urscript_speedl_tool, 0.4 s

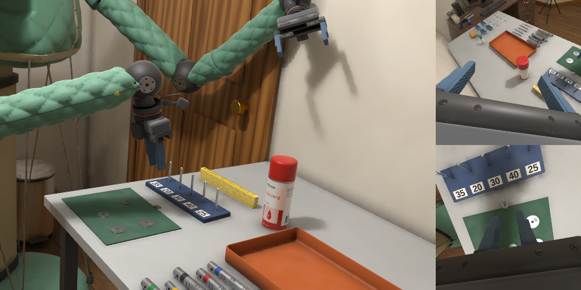R -99 443 1209, 21 97 12, 57 -3 -82, 29. L 239 150 1406, 4 51 -86, -90 39 18, 110. Camera 570, 3 30 95, 99 -11 0

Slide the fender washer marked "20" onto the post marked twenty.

speedl(in_tool([0.016, -0.024, 0.150, 0.07, -0.29, -0.03]), a=5) # right
rq_move(187) # right
speedl(in_tool([0.000, 0.000, 0.000, 0.00, 0.00, 0.00]), a=5) # left
rq_move(0) # left
